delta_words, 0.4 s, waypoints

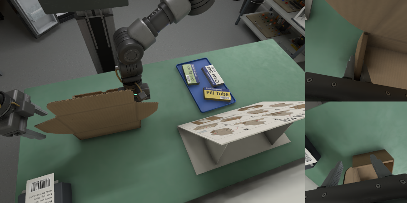R -326 490 188, 20 98 5, -24 0 97, 70. L -36 600 286, 11 91 -40, -97 1 -23, 9. Base. Camera 629, 4 87 49, 100 -4 0

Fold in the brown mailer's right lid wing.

R right 25 down 4 away 46 tipnear 1 cw 1 L right 2 down 5 near 1 tipright 1 close 3 B500500500
